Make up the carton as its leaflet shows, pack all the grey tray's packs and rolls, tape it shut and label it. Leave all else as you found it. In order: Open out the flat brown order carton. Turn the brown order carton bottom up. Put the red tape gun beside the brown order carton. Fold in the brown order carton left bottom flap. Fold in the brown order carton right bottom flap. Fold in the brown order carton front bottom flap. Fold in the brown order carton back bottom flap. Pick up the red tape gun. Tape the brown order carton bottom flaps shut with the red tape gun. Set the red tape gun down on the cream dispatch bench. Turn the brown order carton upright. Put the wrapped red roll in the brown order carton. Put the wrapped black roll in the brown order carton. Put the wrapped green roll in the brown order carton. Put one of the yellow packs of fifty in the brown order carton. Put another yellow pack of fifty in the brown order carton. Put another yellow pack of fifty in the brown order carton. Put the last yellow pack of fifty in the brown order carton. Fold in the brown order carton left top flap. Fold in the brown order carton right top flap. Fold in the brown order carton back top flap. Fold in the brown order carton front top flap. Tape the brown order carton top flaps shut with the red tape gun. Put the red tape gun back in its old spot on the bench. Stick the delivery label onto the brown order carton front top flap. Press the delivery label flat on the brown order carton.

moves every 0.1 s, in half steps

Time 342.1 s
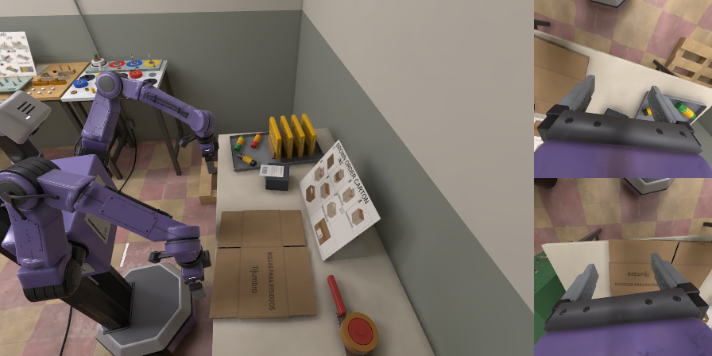C546 R452685328500600500476500597094e375597343 L440688454500600500476500597094e362608472

hold
R500496500 L500496500
R500486500e500486500 L500486500e500486500
R500470500e500470500 L500472500e500470500
R500456500e500456500 L500456500e500456500
R500444500e498452500 L498444500e498450498
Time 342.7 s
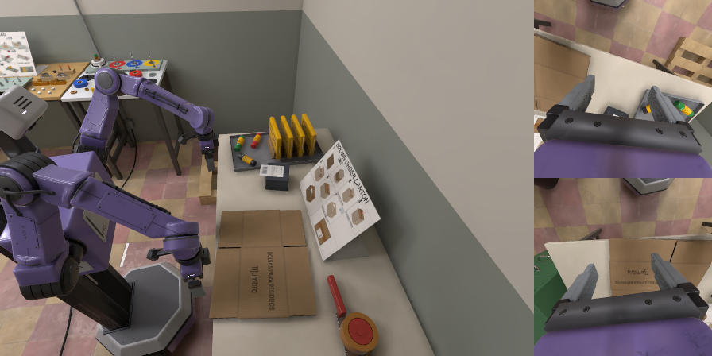C546 R452680328500600500476500597094e375593343 L440683454500600500476500597094e362603472

R500440500e496450498 L498440500e496448498
R500444500e498450498 L500444500e498450500
R498450500e500450500 L500450500e500452500
R500454500e500452500 L500452500e502452500
R500454500e500452500 L500452500e500452500
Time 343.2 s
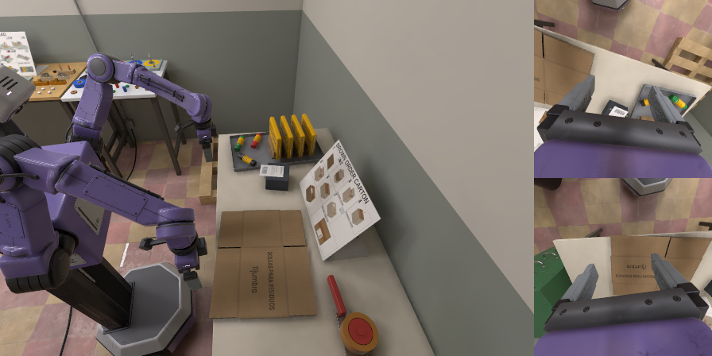C546 R452668328500600500476500597094e375581343 L440671454500600500476500597094e362592472

R500454500e500452500 L500452500e500452500
R498452500e500452500 L500452500e500452500
R498452500e500452500 L500452500e500452500
R500452500e500452500 L500454500e500452500
R500452500e500452500 L500452500e500452500
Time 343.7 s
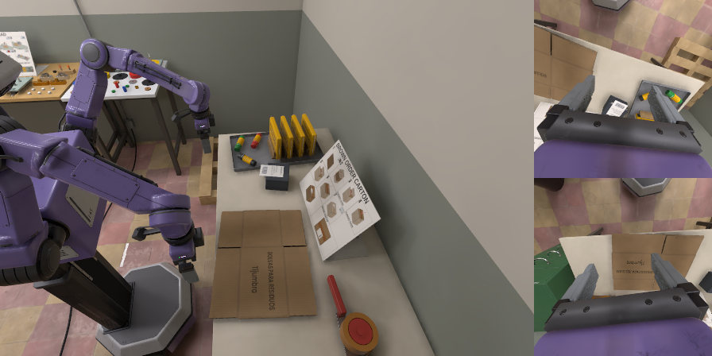C546 R451656328500600500476500597094e375570343 L440659454500600500476500597094e362581472

R500456500e502452500 L500458500e502454500
R500466500e506454502 L500466500e504456502
hold
hold
R500500500 L500500500
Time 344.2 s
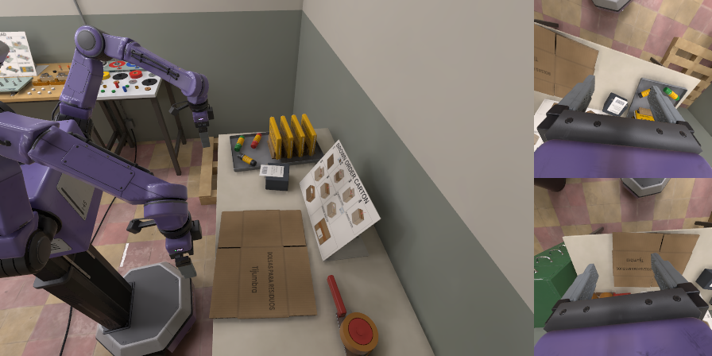C546 R451650328500600500476500597094e376562343 L440653454500600500476500597094e362573472

hold
hold
hold
hold
E512499
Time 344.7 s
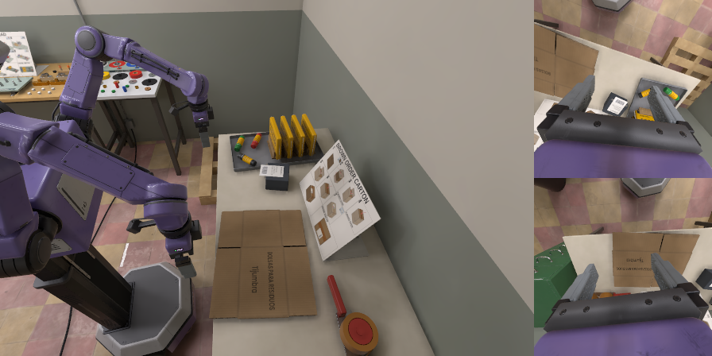C546 R451650328500600500476500597094e375562343 L440653454500600500476500597094e362573472

E532498
E548497
E547497
hold
hold
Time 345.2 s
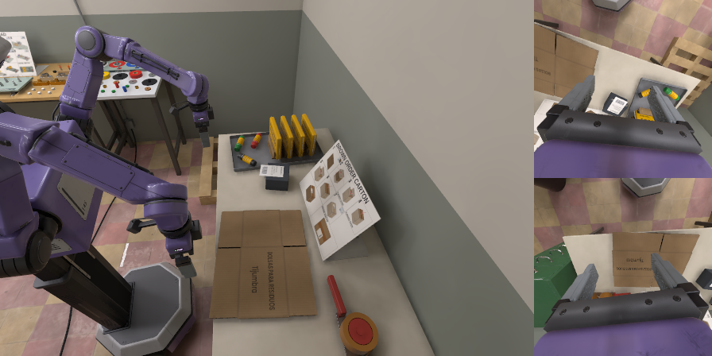C546 R451650328500600500476500597094e375562343 L440653454500600500476500597094e362573472

hold
hold
hold
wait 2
B503500502
B514500508
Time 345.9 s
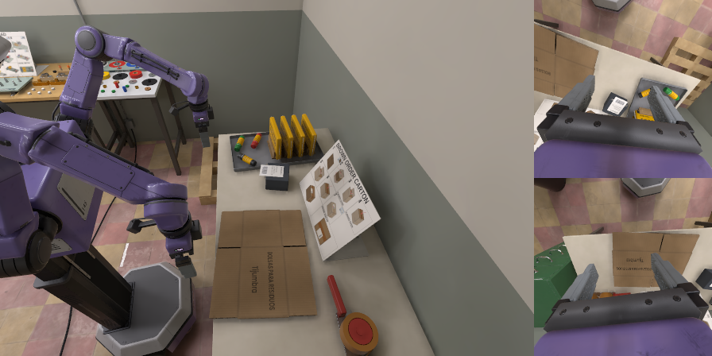C546 R452650328500600500476500597094e376562343 L440653454500600500476500597094e363573473

B530500517
B543501526
B552502532
R512504508 B554502532
L501502504 B550501527
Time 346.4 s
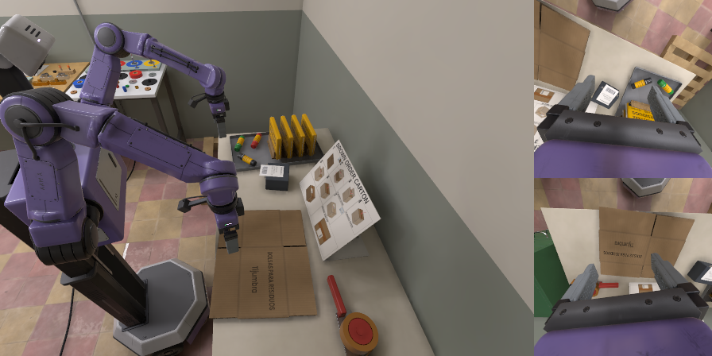C546 R478650347500600500467500594094e400562354 L455653471499600500467500594094e375573482

B539501521
B525500515
R488496491 L490492492
hold
hold
